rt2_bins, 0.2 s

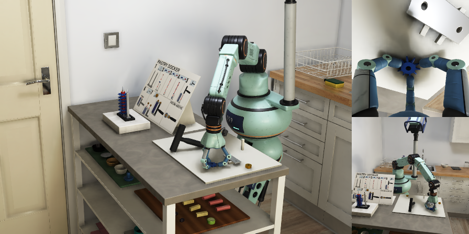R 488 424 869, 0 0 -100, 8 100 0, 41, tips 0 -28 133, 25 15 133, -25 14 133. Base. Camera 1498 1942 1717, -46 -82 -33, -88 48 1

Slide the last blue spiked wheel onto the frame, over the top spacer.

0 128 128 128 128 128 128 188 128 125 128 128 128 127 127 128 127 128 128 128
